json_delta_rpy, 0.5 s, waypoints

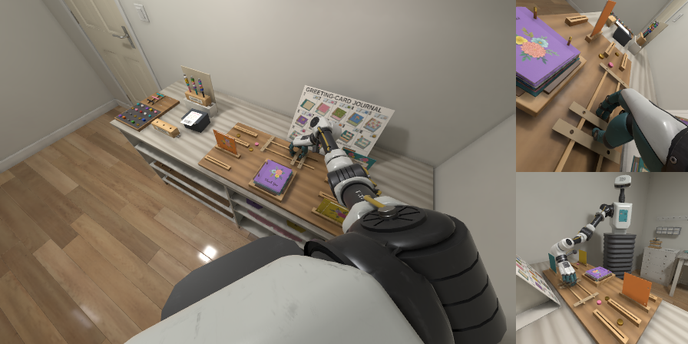R 507 -472 39, 0 0 -100, 82 57 0, 25, tips 15 27 124, 24 67 125, 7 67 125, -10 40 66, -22 39 60. Base. Head -25 55. Camera 57 -36 733, 52 -24 -82, -42 -91 0

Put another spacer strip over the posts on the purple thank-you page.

{"arm": {"position": {"x": 0.2, "y": 0.0, "z": -0.2}, "grip": 0.01, "thumb": {"thumb_x": 0.1, "thumb_y": 5.2, "thumb_z": 0.1}, "index": {"index_x": -0.4, "index_y": -7.3, "index_z": -0.3}, "middle": {"middle_x": 0.0, "middle_y": -7.2, "middle_z": 0.1}, "ring": {"ring_x": 0.0, "ring_y": 0.0, "ring_z": 0.1}, "little": {"little_x": 0.2, "little_y": 0.0, "little_z": -0.8}}}
